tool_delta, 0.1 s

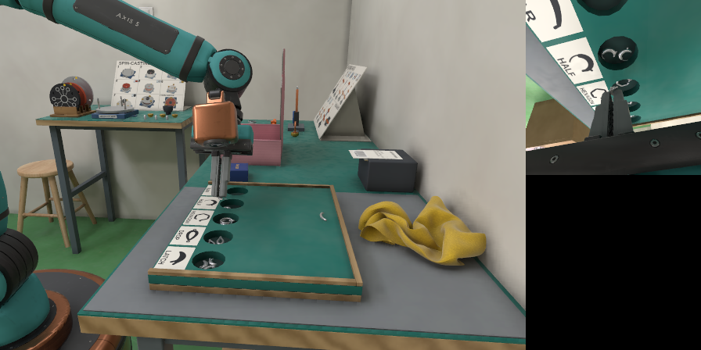R -79 238 617, -4 88 -47, 100 0 -9, 3. Camera 303, 0 32 95, 100 -1 0

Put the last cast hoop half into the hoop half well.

R538514491495501491502
